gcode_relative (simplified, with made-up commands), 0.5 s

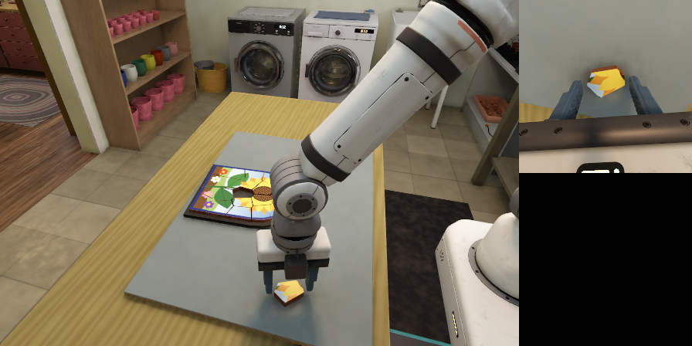R 469 177 44, 0 -1 -100, -94 -35 0, 61. Camera 423 511 539, 23 -77 -60, -96 -28 -1

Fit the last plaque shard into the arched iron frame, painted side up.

G91 G1 X0.0 Y-0.3 Z-11.0
